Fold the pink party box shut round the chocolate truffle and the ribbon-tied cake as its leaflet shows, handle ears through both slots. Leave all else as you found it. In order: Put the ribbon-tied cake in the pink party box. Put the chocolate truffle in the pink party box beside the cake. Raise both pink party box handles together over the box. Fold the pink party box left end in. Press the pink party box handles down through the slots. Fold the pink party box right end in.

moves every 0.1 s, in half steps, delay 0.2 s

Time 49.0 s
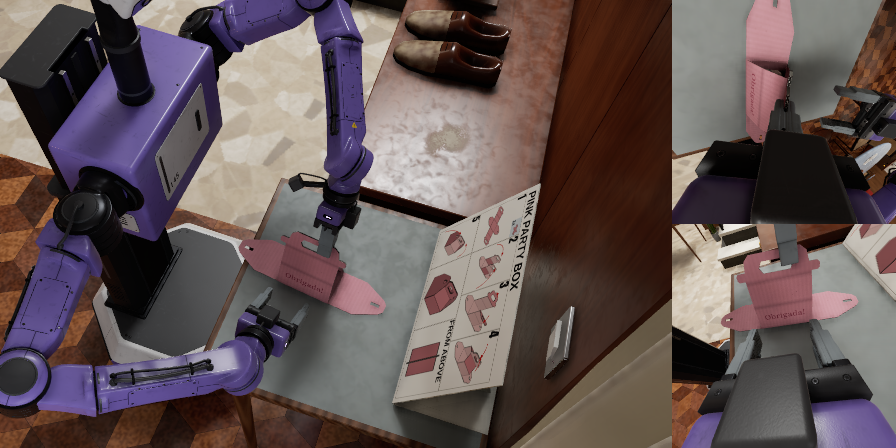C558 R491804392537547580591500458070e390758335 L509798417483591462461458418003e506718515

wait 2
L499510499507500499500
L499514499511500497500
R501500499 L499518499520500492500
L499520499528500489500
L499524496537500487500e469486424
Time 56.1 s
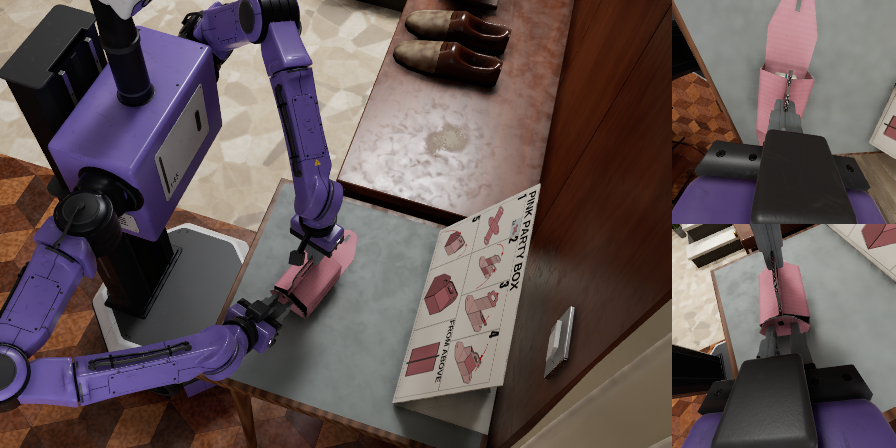C558 R488807393548555568582500442020e382759337 L505802416501600500581500442003e481706485

L500504503
R500500503
R501500504 L499504504
R503498509
R507498510
R511498514
R514498517
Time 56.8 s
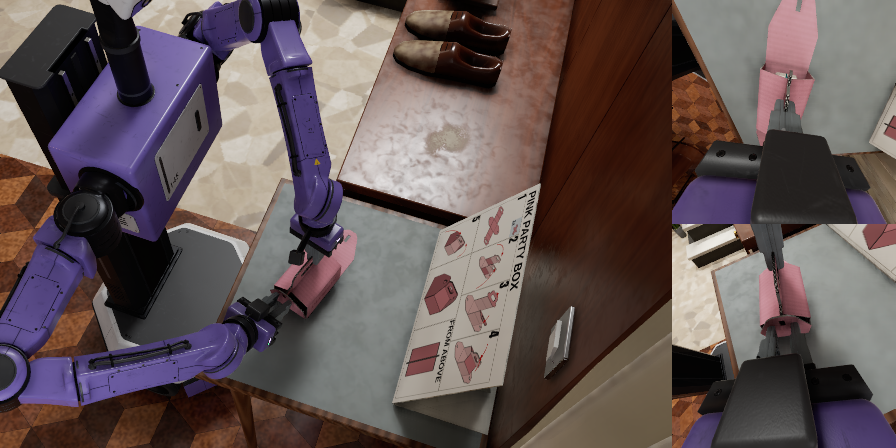C558 R488807393548555568582500442020e382759337 L505802416501600500581499442003e481706485

R514498517
R512498519
R511498517
hold
hold
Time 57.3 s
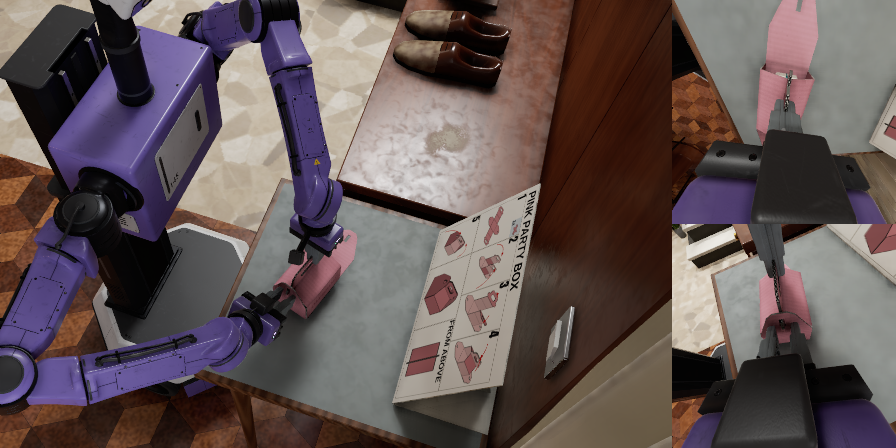C558 R491807396548555568582500442020e385759336 L505802416501600500581500442003e481706485

R504500504 L499504501
hold
hold
hold
R493500490 L499502499
R481502474 L500500500
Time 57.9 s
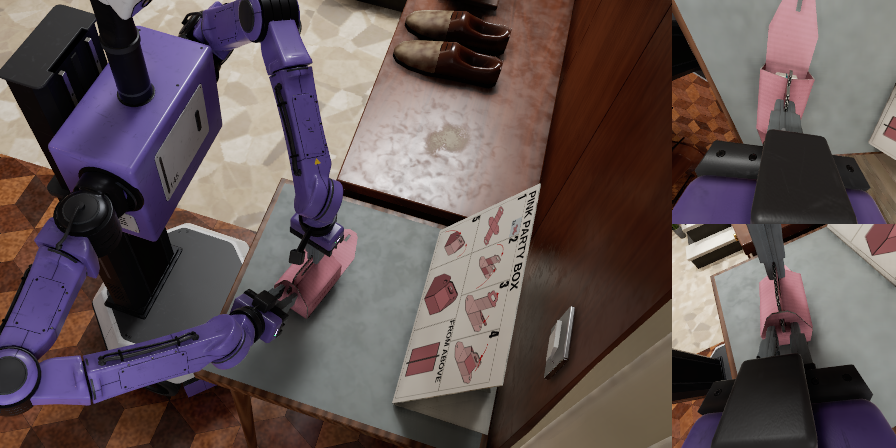C558 R491807397548555568582500442020e386759336 L505802416501600500582500442003e481705485

R464504451 L500492500500504500500
R453506434 L500480500499510501500
R453508431 L500464500500520500500
R457510438 L500452500500530500500
R466514450 L500450500500540500500
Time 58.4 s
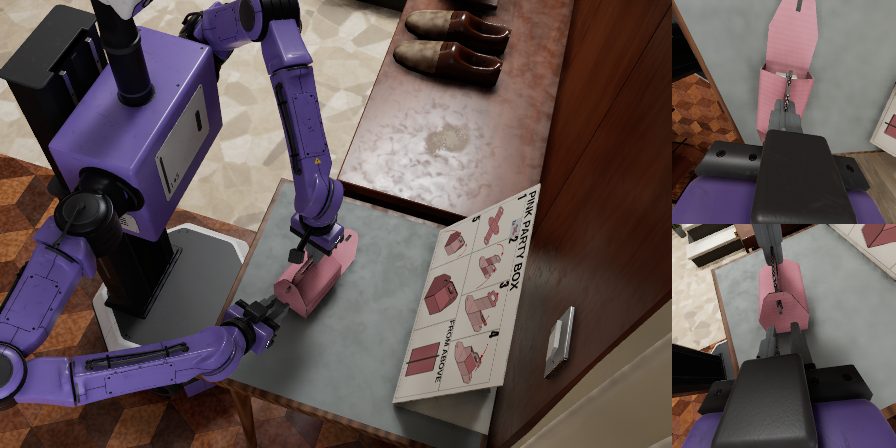C558 R486807390549555568582500442020e381759337 L505801416501600500580500440003e481705486

R475520460 L500454500500550500500
R479528467 L501464501500570500500e528504526
R485536473500498500500 L500470500500590500500e539512529
R486540477 L500478500500614500500e549522531
R488542479500498500500 L500482500500630500500e555528531
